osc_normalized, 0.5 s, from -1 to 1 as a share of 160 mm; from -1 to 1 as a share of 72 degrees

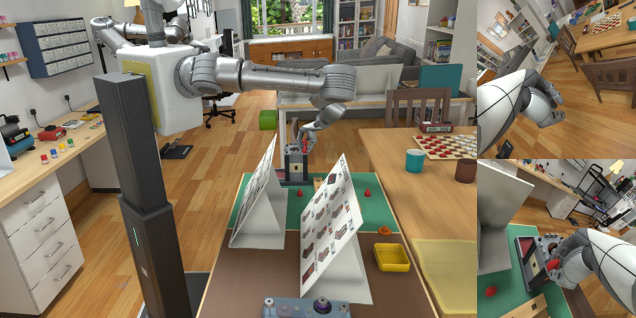R 553 -226 169, -5 8 -100, 7 99 7, 13, tips 16 36 133, 28 67 135, 10 64 133, -11 47 60. L 498 398 488, 0 0 -100, -100 10 0, 12, tips 16 -37 134, 26 -65 136, 7 -65 135, -11 -44 71. Base. Camera -540 -1134 769, 57 72 -40, 76 -65 -8

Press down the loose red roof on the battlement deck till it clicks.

[-0.002, 0.000, -0.011, 0.000, 0.000, 0.000, 1.00, 0.000, 0.000, 0.000, 0.000, 0.000, 0.000, 0.000, 0.000, 0.000, 0.000, 0.000, 0.000, -0.002, 0.001, 0.001, 0.000, 0.000, 0.000, 0.76, 0.000, 0.000, 0.000, 0.000, 0.000, 0.000, 0.000, 0.000, 0.000, 0.000, 0.000, 0.000, 0.000, 0.000, 0.000]
